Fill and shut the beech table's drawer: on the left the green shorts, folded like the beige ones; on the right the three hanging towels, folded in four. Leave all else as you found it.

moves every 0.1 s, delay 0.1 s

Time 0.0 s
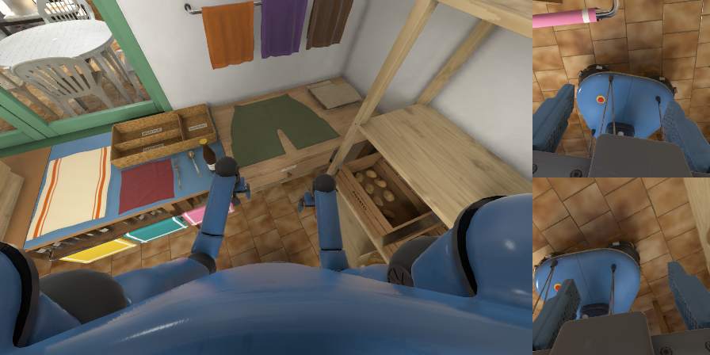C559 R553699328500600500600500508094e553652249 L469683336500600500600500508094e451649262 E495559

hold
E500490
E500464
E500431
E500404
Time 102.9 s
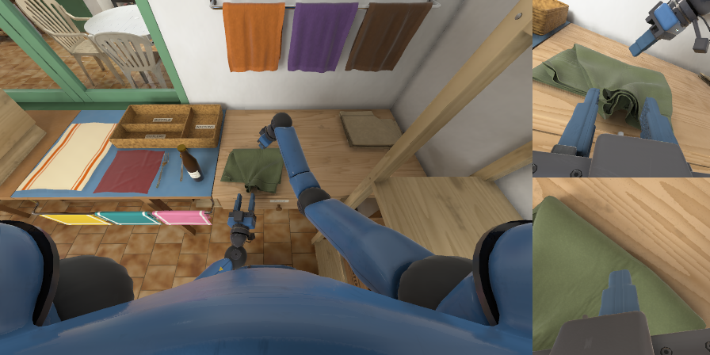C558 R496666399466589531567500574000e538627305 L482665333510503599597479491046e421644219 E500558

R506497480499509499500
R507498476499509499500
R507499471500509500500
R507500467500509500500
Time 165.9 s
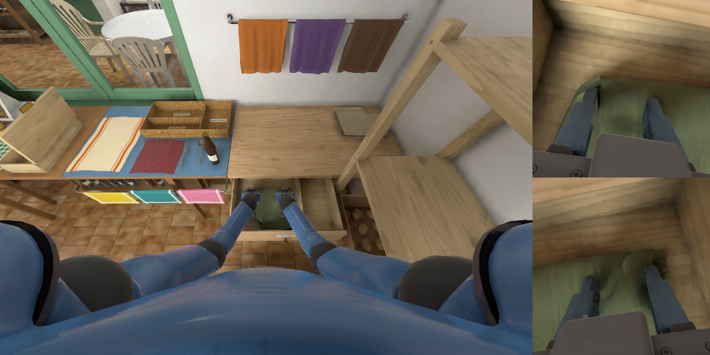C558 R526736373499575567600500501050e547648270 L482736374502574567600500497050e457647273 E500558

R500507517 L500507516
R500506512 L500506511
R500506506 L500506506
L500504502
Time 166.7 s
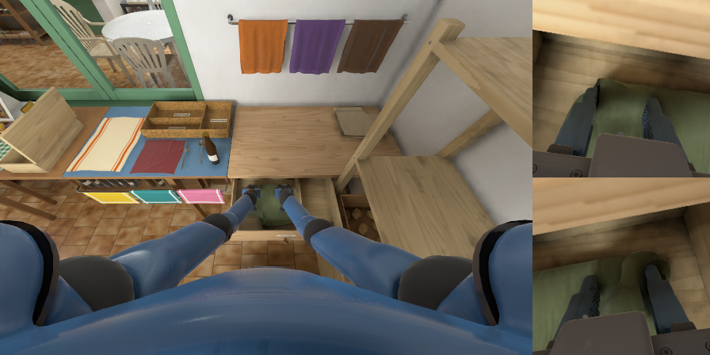C558 R526739382499574567600501501050e543641287 L483740382502574567600500497050e463638291 E500558

hold
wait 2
R501499498499500499500 L498498499499499501500
R501493495 L499492496
R500484491499500500500 L500484491499500500500
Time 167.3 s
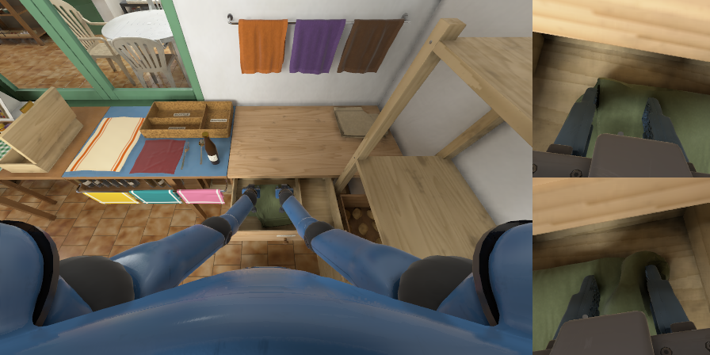C558 R526738381500574567600500501050e543642285 L482739381501574567600500498050e462640288 E500558

R500476488 L500476487499500500496
R500470485 L499469484499500500500
R502468484500499500500 L498466483498500500489
R504468485 L497464483
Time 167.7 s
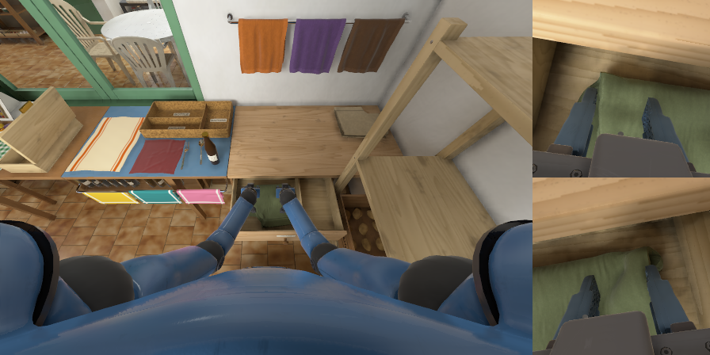C558 R526730376499575566600500501050e547648269 L482729377501575566600500498050e457648272 E500558

R506469486501499500500 L496463484499501500483
R508470486502499500500 L495464483498500500500
R510470486502499500500 L495465482498500500493
R512469487502499500500 L495467481499500501500
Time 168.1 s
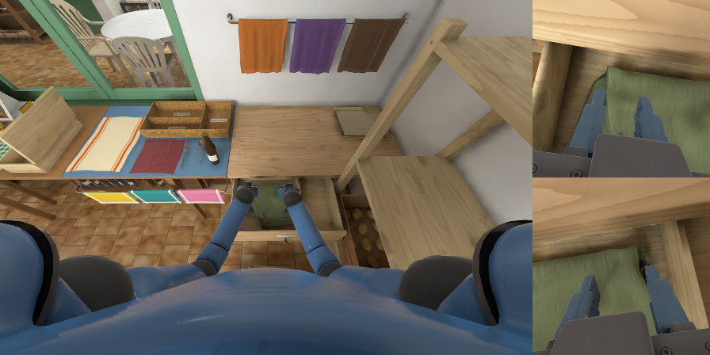C558 R529714368498574567600500503050e551651256 L480712368502578563600499498027e452651258 E500558

R512469488502499500500 L494471480499500501493
R513469491502499500500 L494478478498500500500
R514469494503499500503 L495484477498500500496
R513468497504499500500 L495489474498501500500
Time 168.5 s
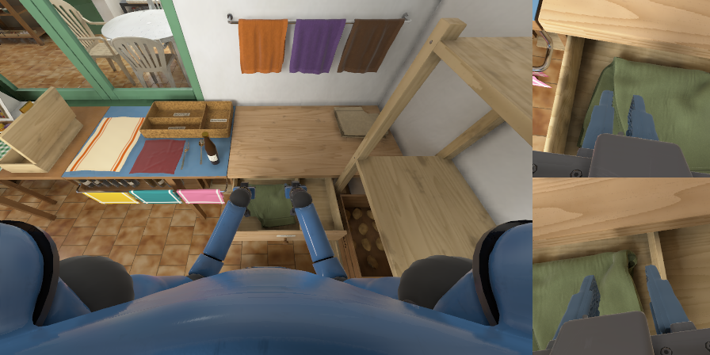C558 R534700364497572569600500505050e554652246 L478700359502579561600500497015e448652249 E500558

R514467497505499500505 L495492472498502500495
R514466498506499501500 L496493469498503500500
R515467498506499501500 L497493466498503500500
R515466499506500500500 L498495463498502500500
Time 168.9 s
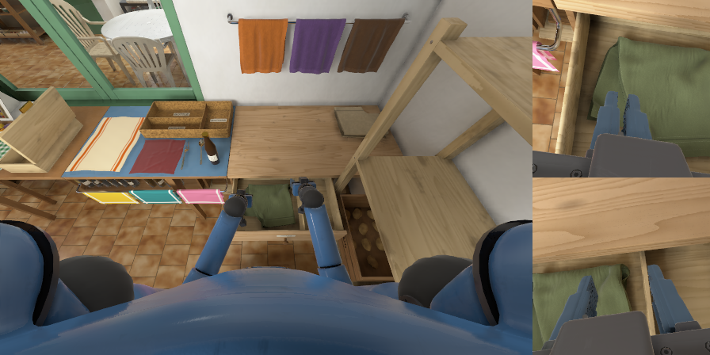C558 R541685362495566575600501507055e555652240 L476696345504581559600500494010e444652238 E500558

R515466500506500500504 L498496462498502500491
R515469501505499500500 L498497464498502501500
R514473501504499500500 L498499468499502500500
R510480502504500500500 L499500476499502500500
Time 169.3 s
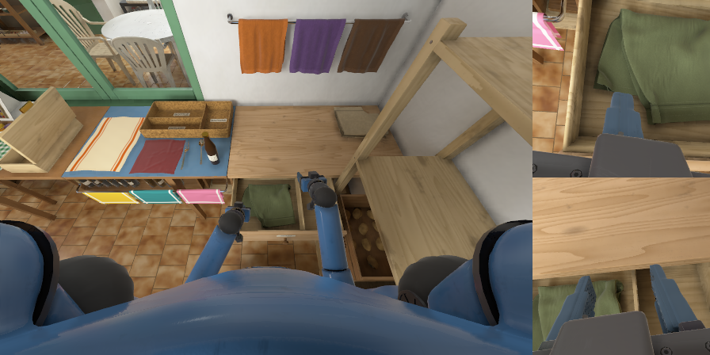C558 R547671362494560580600500508059e555652237 L475694329505582556600500490000e437649226 E500558

R507486501503500500500 L499500483
R504493501 L500500492
L500500498
hold
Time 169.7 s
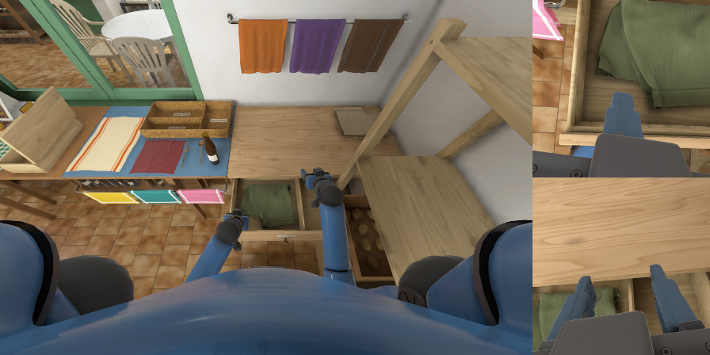C558 R550666363494557582600500508059e555652237 L474694323506583556599500489000e433647220 E500558

hold
L500500494499501500500
L500501487498501500500
L500502480498501500500
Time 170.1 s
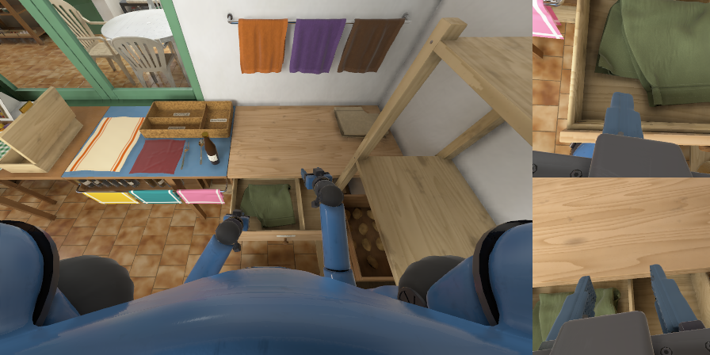C558 R550666363494557582600500508059e555652237 L474694321506583555599500488000e433647219 E500558

L501503475497502500500
L501505472496502500500
L502506472496502501500
L503508475495502501500
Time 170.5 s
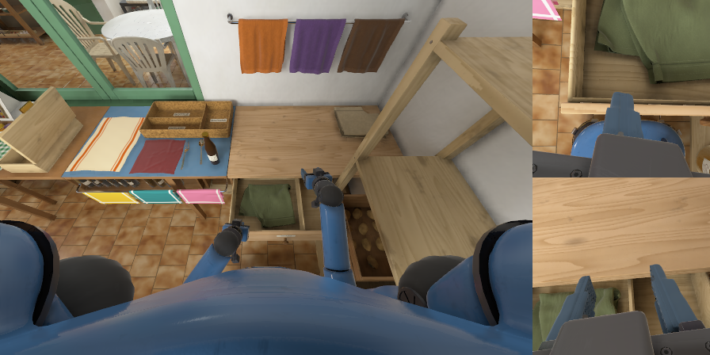C558 R550666363494557582600500508059e555652237 L475696310507586551599500486000e427644214 E500558

L504511480495502500500
L506515484496502500500
L507520486497502501500
L507526489497502500500
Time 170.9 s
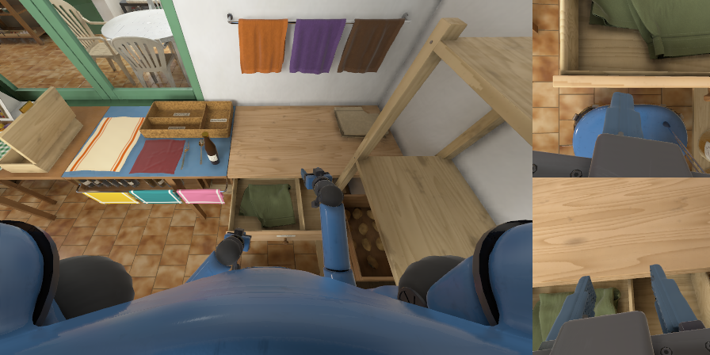C558 R550666363494557582600500508059e555652237 L477702301508589545599500483000e421642214 E500558

L507530492497502500500
L506530495
L506529500500501500500
L506528506501501500500
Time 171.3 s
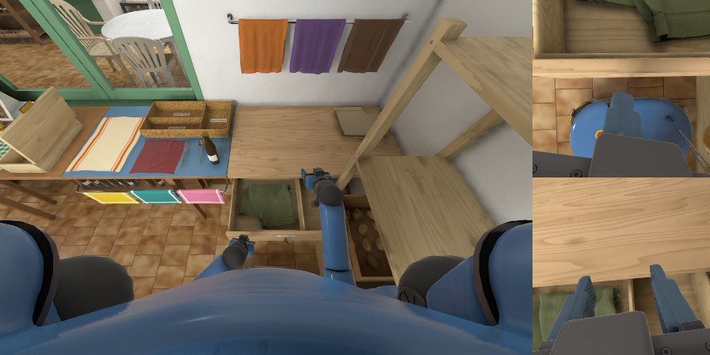C558 R550666363494557582600500508059e555652237 L479713298508590542598500481000e420643218 E500558

L506525511502501499500
L506516517504500499500
L504508521505499499500
L501503527505499499500
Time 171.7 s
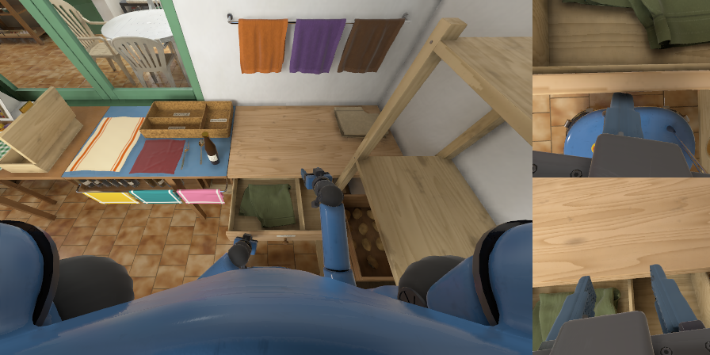C558 R550666363494557582600500508059e555652237 L482724304509588546598500480000e425646222 E500558

L500503533506499499500
L500503536506499499500
L500503535505499499500
L500502534505499499500
